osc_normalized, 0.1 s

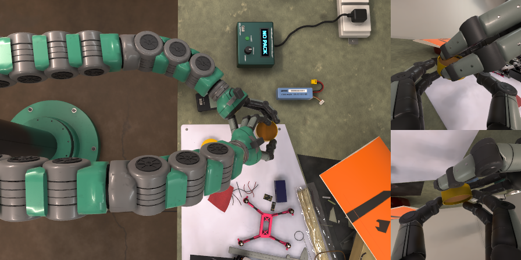R 972 -204 111, 68 27 -68, -25 96 13, 42, tips 0 -31 145, 12 35 147, -12 20 145. L 965 -199 88, 58 -81 -3, -80 -58 15, 65, tips 0 40 146, 12 -47 147, -12 -37 147. Camera 766 -269 937, 2 13 -99, 98 -18 0

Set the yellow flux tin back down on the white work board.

[0.005, -0.007, -0.007, 0.000, 0.000, 0.000, 0.58, 0.000, -0.005, 0.006, 0.000, 0.000, 0.000, 0.000, 0.000, 0.000, -0.032, 0.049, -0.006, 0.000, 0.000, 0.000, -0.17, 0.000, 0.000, 0.000, 0.000, 0.010, 0.006, 0.000, 0.000, 0.000]
